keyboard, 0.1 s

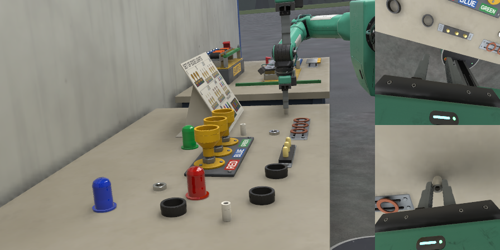R 363 399 1900, 0 100 0, 19 0 98, 19. L 247 93 1259, 1 100 0, 18 0 98, 34. Base. Camera 442, -2 23 97, 100 8 0

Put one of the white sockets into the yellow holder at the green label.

R> a7 r13 s10 x4 L> a9 f11 s13 q1
